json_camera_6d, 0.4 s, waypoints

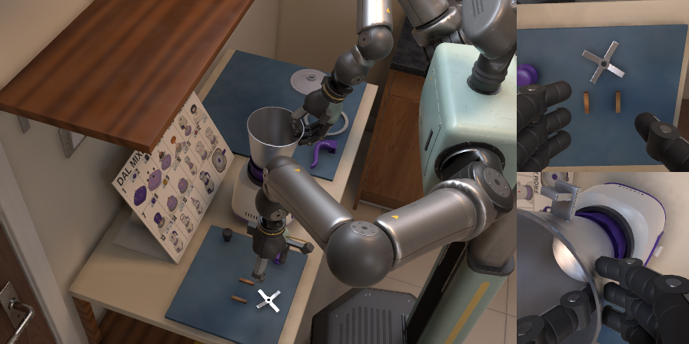R 108 -95 1439, -42 58 70, 90 32 29, 0, tips 0 -8 144, 23 3 145, 0 7 146, -23 2 145. L 21 216 1331, -5 67 74, -43 66 -62, 51, tips 0 35 145, 23 -33 147, 0 -33 147, -23 -33 147. Base. Camera 1291, 5 -67 -74
{"right": {"position": [0.108, -0.095, 1.439], "rotation": [0.053, -0.752, 0.657, 0.904, 0.316, 0.289], "gripper": 0.000, "thumb": [0.000, -0.008, 0.144], "index": [0.023, 0.003, 0.145], "middle": [0.000, 0.007, 0.146], "ring": [-0.023, 0.002, 0.145]}, "left": {"position": [0.021, 0.216, 1.331], "rotation": [0.903, 0.345, -0.256, -0.427, 0.658, -0.621], "gripper": 0.051, "thumb": [0.000, 0.035, 0.145], "index": [0.023, -0.033, 0.147], "middle": [0.000, -0.033, 0.147], "ring": [-0.023, -0.033, 0.147]}, "base": [0.000, 0.000, 0.000]}

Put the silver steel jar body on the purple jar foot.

{"right": {"position": [0.106, -0.098, 1.437], "rotation": [0.052, -0.753, 0.656, 0.903, 0.317, 0.291], "gripper": 0.000, "thumb": [0.000, 0.022, 0.124], "index": [0.023, -0.014, 0.137], "middle": [0.000, -0.015, 0.134], "ring": [-0.023, -0.013, 0.137]}, "left": {"position": [0.020, 0.216, 1.331], "rotation": [0.903, 0.344, -0.257, -0.427, 0.657, -0.621], "gripper": 0.051, "thumb": [0.000, 0.036, 0.145], "index": [0.023, -0.034, 0.147], "middle": [0.000, -0.034, 0.147], "ring": [-0.023, -0.034, 0.147]}, "base": [0.000, 0.000, 0.000]}
